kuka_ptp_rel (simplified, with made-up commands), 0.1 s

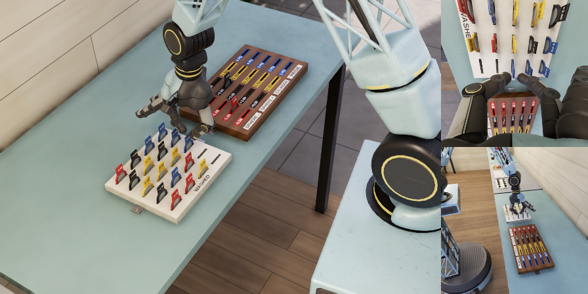R joints 12 29 -6 124 10 21 -18, 597 -160 81, 10 -2 -99, 98 -14 11, 11, tips 0 -18 175, 30 122 160, 0 16 178, -30 122 159. Torso joints 541. Camera 69 738 996, 32 -65 -69, -91 -41 -4

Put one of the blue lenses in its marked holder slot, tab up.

PTP_REL {A1 -0.10, A2 0.16, A3 0.05, A4 0.09, A5 0.04, A6 -0.27, A7 0.09}
GRIP(10.6)
SET_ring({ring_x 0.0, ring_y -1.4, ring_z 0.5})
